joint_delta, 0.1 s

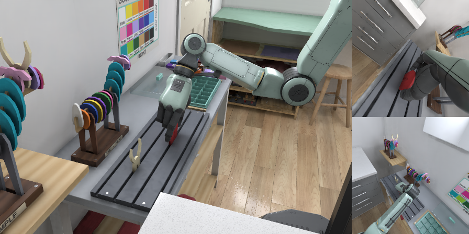R joints -5 13 100 37 -97 -74, 554 165 41, 14 1 -99, 7 100 2, 50, tips 20 9 149, 19 103 150, 8 52 90, -13 48 80. Torso joints 659. Base. Camera 343 1002 580, 21 -84 -50, -97 -26 3

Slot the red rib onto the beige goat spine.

R500500501500500501496t499504500i500496500r500500500 B500500500
